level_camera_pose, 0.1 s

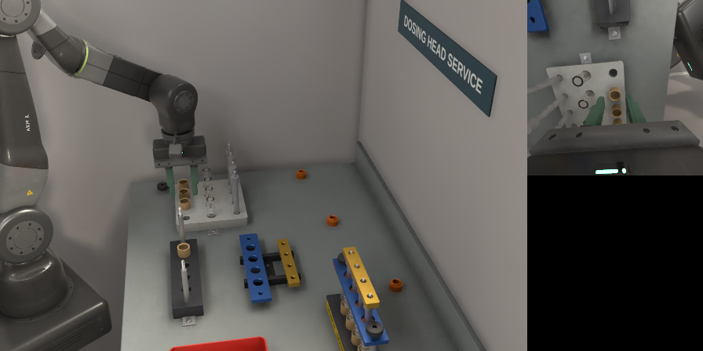R -192 741 1183, 0 100 0, -99 0 -15, 38. Camera 809, -1 51 86, 100 2 0
R452685546500600500401500485038

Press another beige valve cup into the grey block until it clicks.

R452686546500600500401500485038
